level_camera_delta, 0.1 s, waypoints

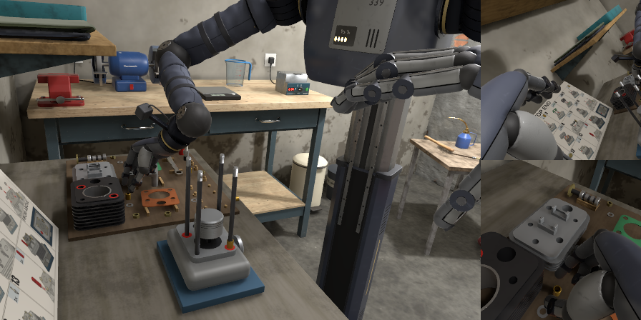R -228 372 758, -37 89 -28, -60 0 80, 13, tips 15 27 124, 15 65 126, 7 44 74, -10 40 66, -22 39 60. L 139 96 279, -51 76 39, 60 65 -47, 96, tips 15 12 123, 21 -106 124, 4 -106 125, -13 -107 122, -28 -104 102. Base. Camera 1286, 3 36 93, 100 -7 0

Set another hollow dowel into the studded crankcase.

R501504499500500500501t500502500i500500500m500500500r500500500l500500499 L501500500 B500500500
